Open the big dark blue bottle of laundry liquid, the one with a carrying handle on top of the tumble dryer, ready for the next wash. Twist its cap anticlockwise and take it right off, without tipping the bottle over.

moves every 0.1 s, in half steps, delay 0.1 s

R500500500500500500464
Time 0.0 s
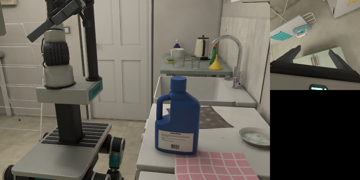C518 R430511430469541414579461452128e399458558

R509498497499494504500
R521496495497484510500
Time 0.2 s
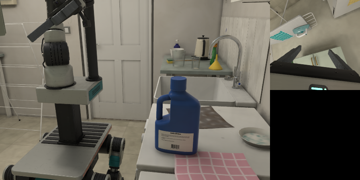C518 R430511430469541414579461452113e399458558

R546494491493468521500
R571490486489452535500
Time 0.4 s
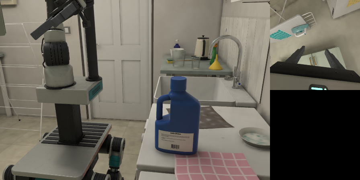C518 R433511430473538412584464459092e399459558

R597490484487436547500
R618490483485424556500
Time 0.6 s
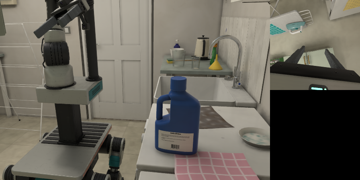C518 R437510429480534408591470470092e398459559

R629496487487418561500
R634502494489416561500
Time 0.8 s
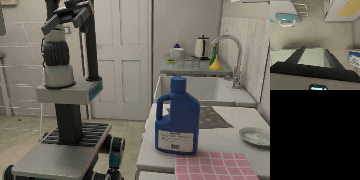C518 R450509427500527404599489497092e398459559

R635510500491416561500
R635516504493418562500
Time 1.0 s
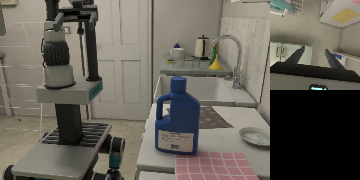C518 R458509426513526404599503515092e398459559

R632522510495418562500
R629526513497420562500
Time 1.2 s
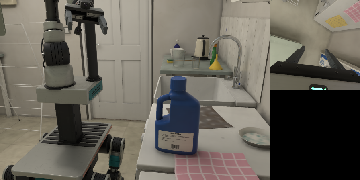C518 R469510427530528409591520536092e397458557

R627530519498420564500
R624534523498418564500
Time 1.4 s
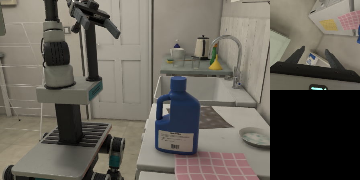C518 R483513428547536420571539559092e398456550

R623538527500418567500
R621542532500416569500
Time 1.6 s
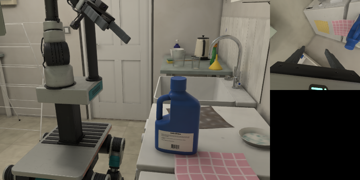C518 R493516430557545432547550573092e401455544

R616548536499416573500
R611552539499416575500
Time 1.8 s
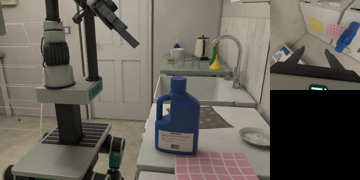C518 R503520433561558446517557580092e406454537

R603558540497416576500
R599560539492418580500
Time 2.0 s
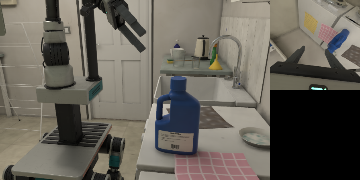C518 R512524437559571460485558580092e410454526

R595562541488422583500
R591564538483426584500
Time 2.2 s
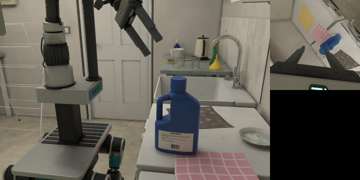C518 R518528440552579469461555574092e412455519

R590566536479432588500
R588568535476438589500
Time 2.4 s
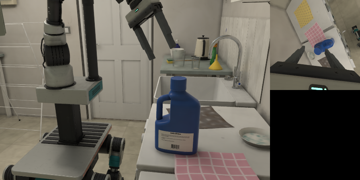C518 R528535444533591475429541557092e426462501

R582564535473450585500
R574558533472462577500
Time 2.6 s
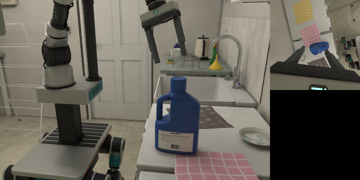C518 R533539446519595474415529544092e434465497

R558546529473474561500
R543534523477484545500
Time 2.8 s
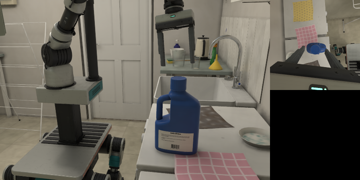C518 R539544449501595468406513533092e450475494

R524520514484492528500
R511510508
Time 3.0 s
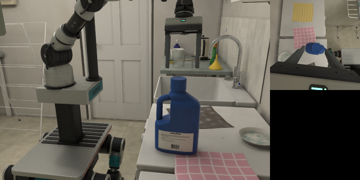C518 R543547450491592462404503528092e461483496

hold
hold
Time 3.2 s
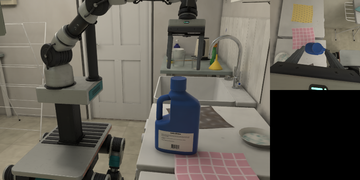C518 R543547451488591460404500528092e466487498

hold
R498502498
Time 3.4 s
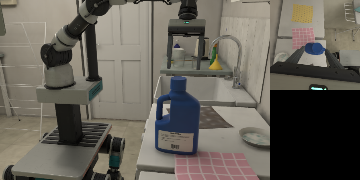C518 R544547451488591459404500527092e466487498

R487514494
R475530488500502500500
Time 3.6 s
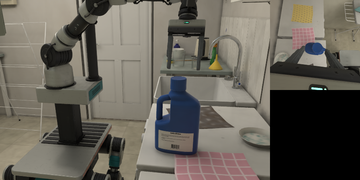C518 R543548451488591459404500528092e466487498

R474550484
R479562481
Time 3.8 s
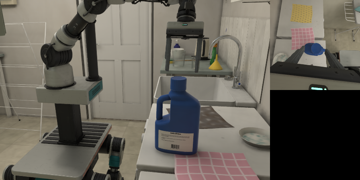C518 R541550450488590459404500528092e464485497

R487566482
R492558485
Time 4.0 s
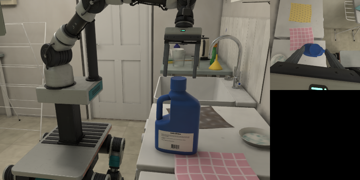C518 R540556448488590459404500528092e463485496

R496540489
hold
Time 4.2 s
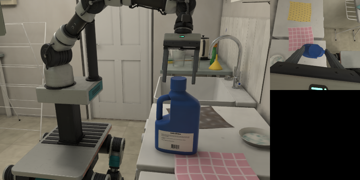C518 R539560447488590459404500528092e463485495

hold
hold
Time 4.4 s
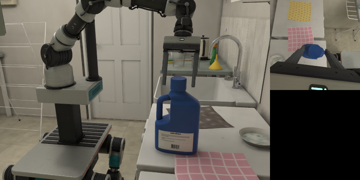C518 R539562447488591459404500528092e463485495

hold
R500500500500500500460
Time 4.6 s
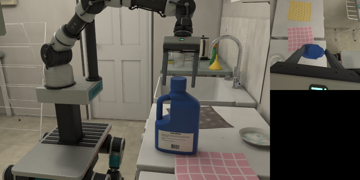C518 R539562447488591459404500528092e463485495

R500500500500500500460
R500500500500500500463
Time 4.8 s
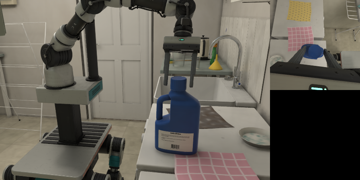C518 R539562447488591459404500528058e463485495

hold
hold
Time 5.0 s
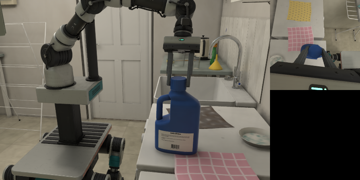C518 R539562447488591459404500528057e463485495

R500494500
R500488502
R501486508
R500486516
R498486528
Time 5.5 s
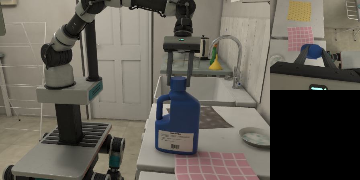C518 R539562447488590459404500528057e462485495

R496486538
R498486540
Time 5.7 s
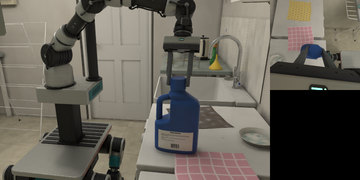C518 R539562448488590459404500528057e462485495

R498486540
R497488532
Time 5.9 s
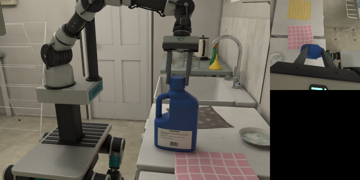C518 R538562452488591460404500528057e462483497

R498490524
R498500512
